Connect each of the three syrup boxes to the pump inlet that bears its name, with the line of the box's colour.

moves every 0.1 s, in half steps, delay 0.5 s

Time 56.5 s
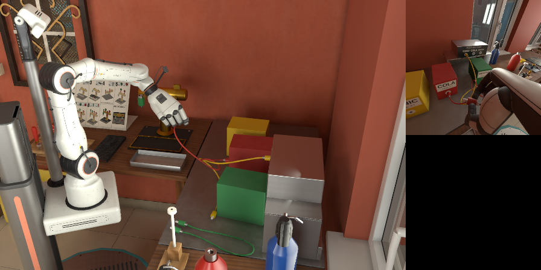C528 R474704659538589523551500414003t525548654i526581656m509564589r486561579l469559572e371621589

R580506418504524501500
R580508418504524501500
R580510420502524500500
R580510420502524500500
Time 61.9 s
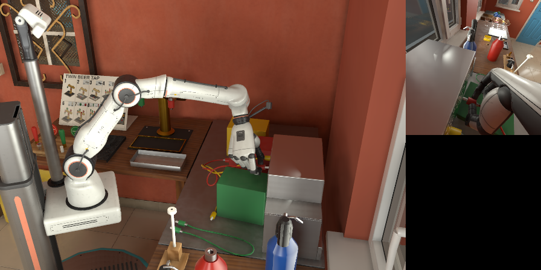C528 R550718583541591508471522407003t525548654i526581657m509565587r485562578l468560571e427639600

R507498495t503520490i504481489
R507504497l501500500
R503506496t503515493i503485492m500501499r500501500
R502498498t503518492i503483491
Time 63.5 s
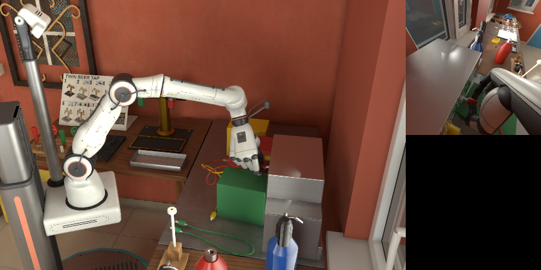C528 R552718583541590514483522404002t524549654i526581657m509564589r486562579l468560572e425637598

R492496501499498492500t505527484i506474483m500501499
R494494499499498494500t504524487i505478486m500501497r499501497l500501498
Rt504520490i504481490
R498498500t503515492i503485492m500501498
Rt503514493i503486493m500500501r500500501l501500501
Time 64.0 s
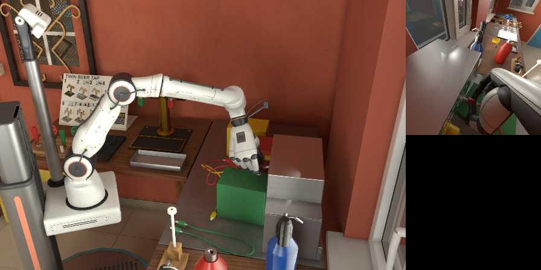C528 R551718583542590513483522404002t525549654i526581657m509564589r486562579l468560572e423636599

hold
hold
hold
R504498499498494498500t501515493m500499501r500499501l501499501
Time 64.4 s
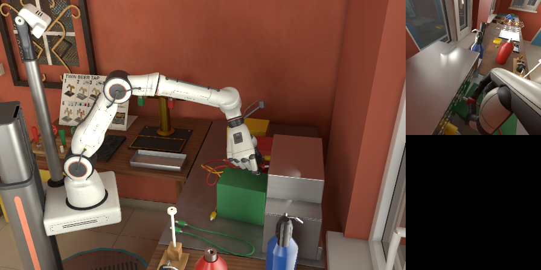C528 R550717583545588514486522404003t525549654i526581657m509565587r485562578l468560571e420634598

R509498497499490496500
R507502495
R505504495500498498500
R505500497t503518492i503482490m500500501
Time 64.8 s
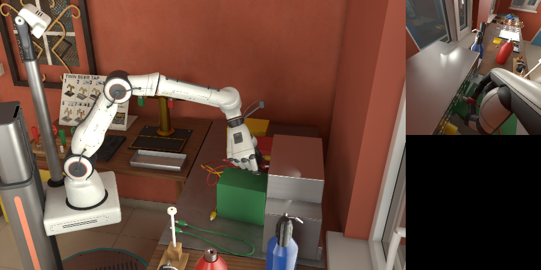C528 R550717583545588514486522404004t526548654i526581657m509565587r485562578l468561571e420634598

R504492501t503521490i503480488
R506486503t504524488i503477485
R504488503t505527485i502475483
R502496498t506530483i503472481
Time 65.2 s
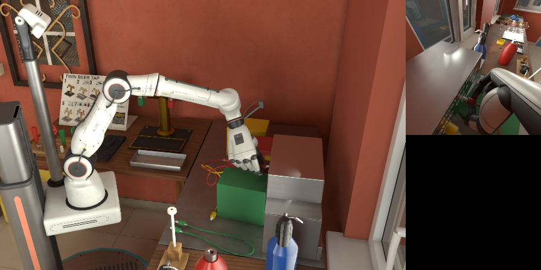C528 R552718583546587515490522403003t525548654i526581657m509564588r486561579l468560572e420634598

R503502496t507531482i505471480
R503504494
hold
R503496496
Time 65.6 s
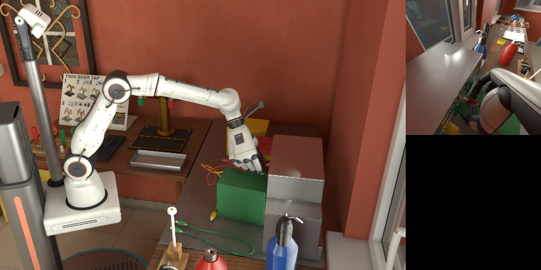C528 R552717583547587515491522403003t524548654i529581657m509564589r486561579l468560572e420634598

hold
hold
hold
hold
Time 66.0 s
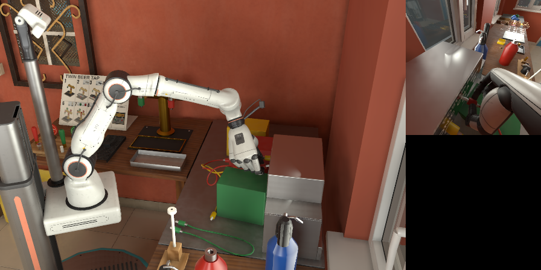C528 R552717583546587515491522403003t524548654i526581657m509564589r486561579l468560572e420634598

R494496499
R488498502
R488500500503502509500
R492504499503504517500t504529484i505475484m500501499r500501499
R498502498502504512500t503525486i504479487m500501498r500501498l500501499
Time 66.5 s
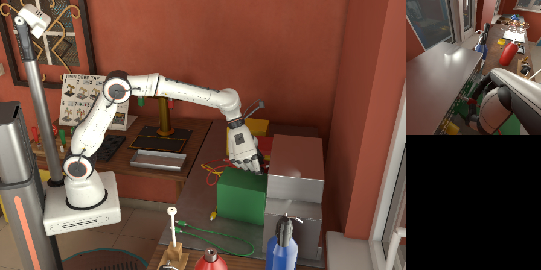C528 R552717583546587515491522403003t524548654i526581657m509564589r486561579l468560572e420634598

Rt503523487i504480488
R498498500500500502500t504526485i504477485m500499500r499500500l501500500
Rt503523488i503480488m501500500r499500500l501500500
R498498500t503519490i503484491m500500499r500501499
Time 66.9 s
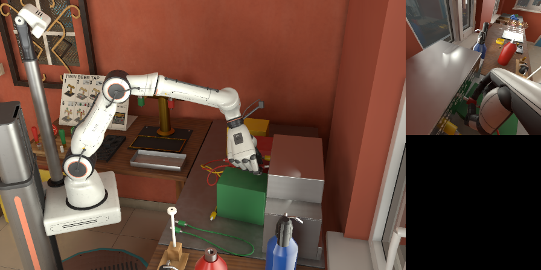C528 R550717583543589516489523403003t526548655i526580657m509564589r486561579l468560572e419634598

Rt502515492i502487493m500501500
Rm500500501r501500500
Rr500499501l501499501
hold
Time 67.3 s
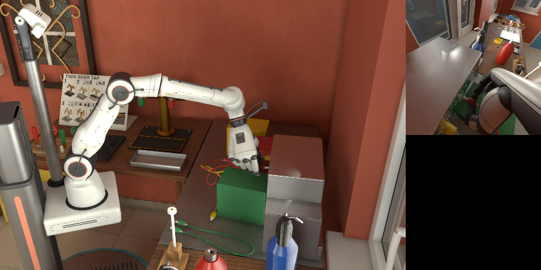C528 R550718583539591515487522403003t526548655i526580657m509564587r485562578l468560571e423636598

R502498498500494498500
R509498495501490496500
R507502493500492498500t503517491i503485492m500500501
R503506496t502516492i502487493
R502500498
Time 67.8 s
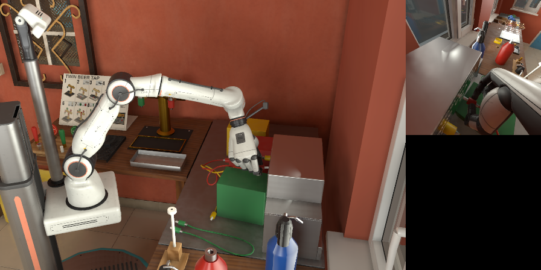C528 R550718583539591515487522403004t526548655i526581657m509565588r486562578l468560571e423636598

R502492500t503519490i502484491
R500486502t502516492i502487493
R502486502t503519490i503484491
R502492500t503522488i504481489
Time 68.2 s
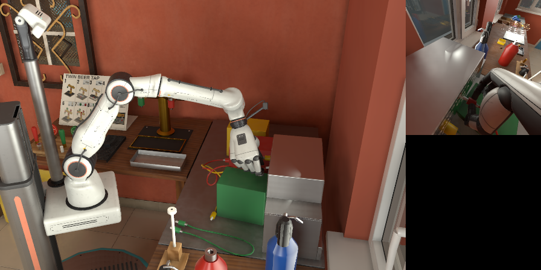C528 R552718582540590518492523403003t526548655i527581657m510565588r486561579l469559572e422636597

R500500500t503525486i505477486
R500502500t503527484i505475484
Rt504530482i506472482
Rt504532481i506471481
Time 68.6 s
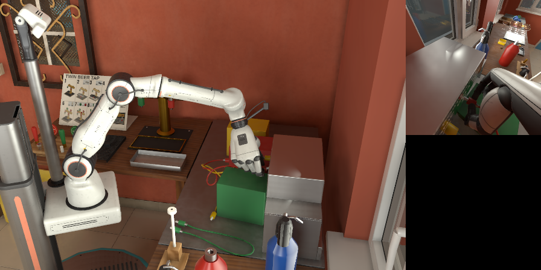C528 R552718582539590518492523403004t526548655i526581657m510565589r486561579l469559572e423636597

hold
R502498500
R516498499500504502500
R533498495500512502500
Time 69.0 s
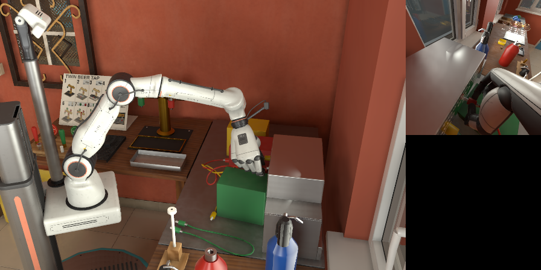C528 R552718582540590518491523403003t526548654i526581657m510565589r486561579l469559572e423636597

R529498497500510502500
Rt505530482i507470479
R502500498500494498500
R488500502498488498500
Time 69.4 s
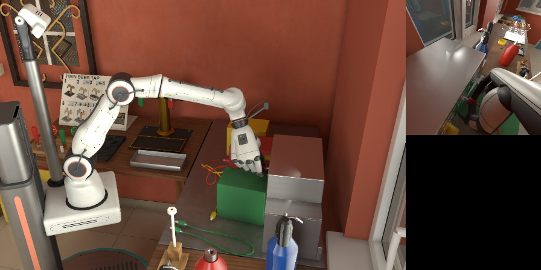C528 R552718582540590518491523403003t526549655i526581657m510565589r486561579l469559572e423636597

R486500502
hold
hold
R494500501t502525486i505475484
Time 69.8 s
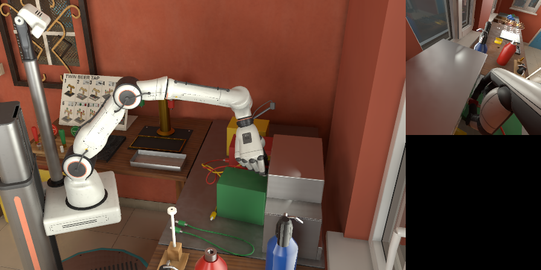C528 R556718581539591515485523404002t523549654i526581657m510565589r486561579l469559572e429640598

R496500499t501510496i502490495
Rt500499500i500500501
R494500499i499501500
R486502502500498498500t500498500i500502500
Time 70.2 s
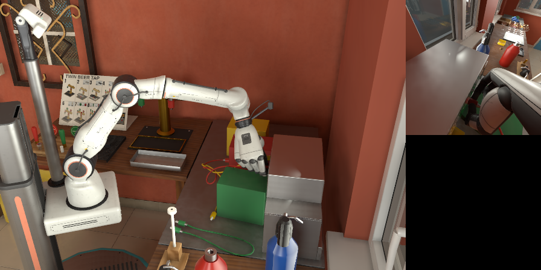C528 R556718581540590516490522403003t525549655i526581657m510565589r486561579l469559572e426638598

R477502504t500498499i500502499
R475500506500498498500t499496499i499506499m500499502r500499501l500499501
R477500506t499495499i499507499m500499507r500498506l501498505
R485500504500498500500t499498500i499505499m500497511r500498505l502496506
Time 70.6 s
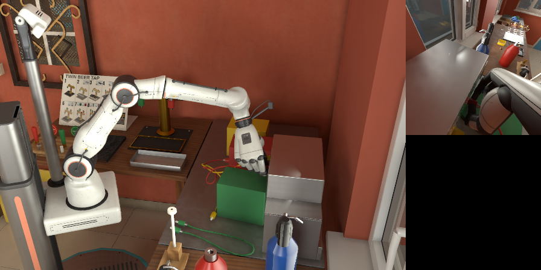C528 R555718581539590516490522403005t525547655i526582658m510565589r486561579l469559572e426638598

Rt499501500i500501500m499498511r500497509l501498508
Rm499500508r500499506l500499504
Rt500502500m500500503r500500505l500500502
Rm500500503r500500503l501500502
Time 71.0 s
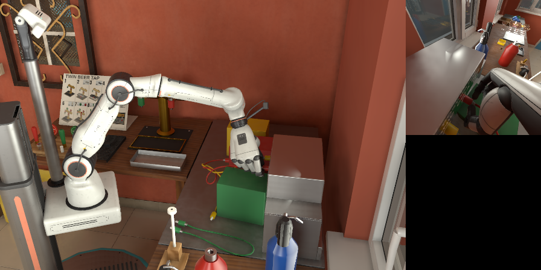C528 R551718582540590517492522403010t525544654i525586657m510564590r486561580l468559572e422636597

Rr500500503l501499503
Rt500504500i500495500m500500502r500499504l501500504
hold
Rt500499500i500499499
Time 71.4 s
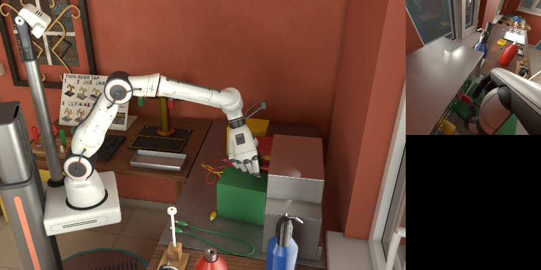C528 R550718583540590517492522403011t524543654i525590657m509562603r486558589l469556580e421635598

Rt500506498i501494497m500500499r500500498l500500499
Rt500500501i500499500m500501501r499500500l500500501
Rt501503499i501496499m500501500r500500499l501500500
Rt501509496i502490496m500500497r500500497l501501497
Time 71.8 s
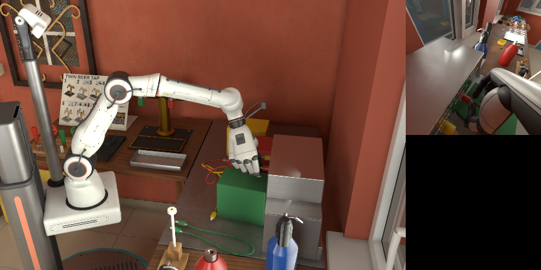C528 R550718583540590517492522403009t524545654i525589657m509561605r486558592l470555583e421635597

Rt500500501i500501500m499500501r500500501l501500500
Rt499502502i499498502r500500501l500500501
Rt500500501i500500501m500500502
Rt500502499i500496499m500500498r500500498l500500499
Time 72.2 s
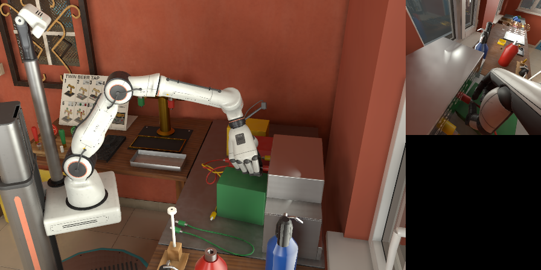C528 R550718583540590517492522403002t524549654i525584656m509562605r486557593l470555584e421635597

Rt501503498i501496498m500500497r500500497l500500498
Rt500503499m500500497
Ri500498500m500500498r500501498l500500498
Rt500503499i500497500m500500498r500501498l501501498
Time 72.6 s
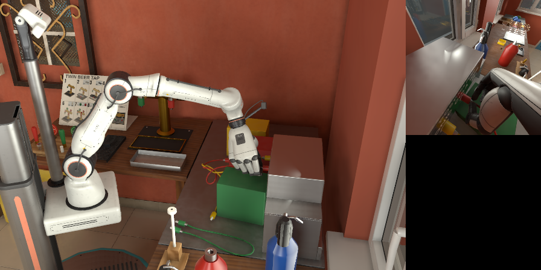C528 R550718583540590517492522403000t525551654i526581656m509562605r486557593l470556584e421635597

R509498497t500504498i500497499m500500497r500501497l501501498
R525498494t501505498i501496498l501501498
R530498493t501506498i501495498m500500497r500500498l500500498
R525496494
R515496496t501507498i501494498
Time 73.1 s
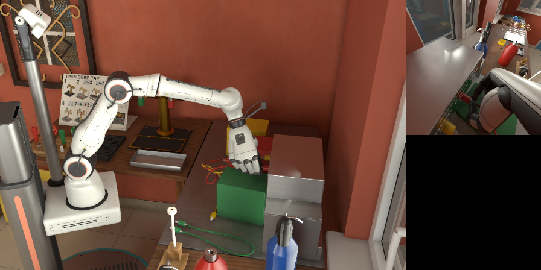C528 R550718583540590517492522403000t525552654i527578655m509562602r486557591l469556582e421635598

R498496500
R489498502t501508497i501493497
Rt501508497i501492496
Rt501509496i502491496
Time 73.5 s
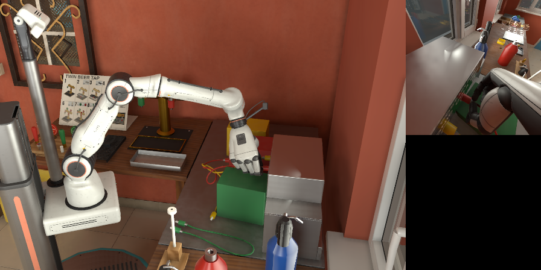C528 R551718583539590517491523403000t524553653i526578655m509562599r486558588l470557579e423636598

Ri502491495
Rt501510496i502490495
R498498500t501511495i502489494
R504498499r499501499
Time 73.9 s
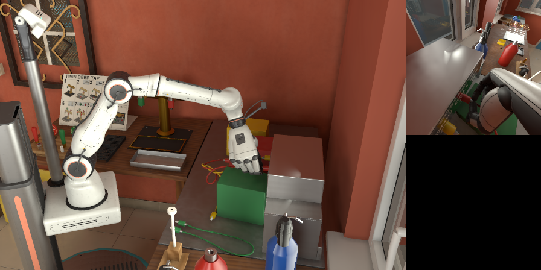C528 R551718583540590517492522403000t525554654i526578656m509562597r486558587l470557579e421635598

Rt500509496i501491495m500500501r499500500
Rt500500498i500501498m500500503r500500503l501500502
R500498500t499490501i498512500m500499505r500498504l500500502
R498498500t499485502i498515500m500499505r500499506l500500502
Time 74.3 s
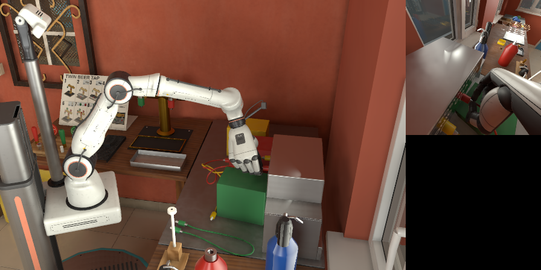C528 R550718583540590517492522403000t525554654i527577656m509562597r486558587l470557579e421635598

R490494500t499486501i498515501m500500503r500500503l500500502
R482486501t500493500i499506500m500501503r500500503l500500502
R473474506t500499499l500500502
R460466508r500500501l501500502
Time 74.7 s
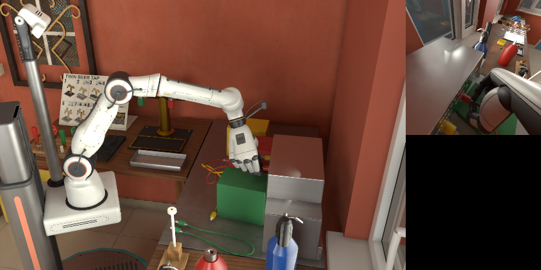C528 R550718583540590517492522403000t525554654i526578656m509561598r486558587l469557579e421635598

R462472508
R481486503l501499501
hold
hold
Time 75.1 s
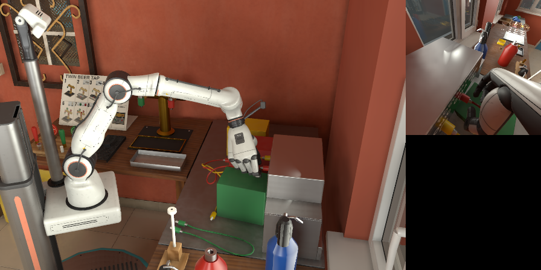C528 R550718583540590517492522403016t524540655i524593656m509561603r486557593l469556582e420634597

hold
R486496488502488500500
R472494473504476499500
R460492459507466497500
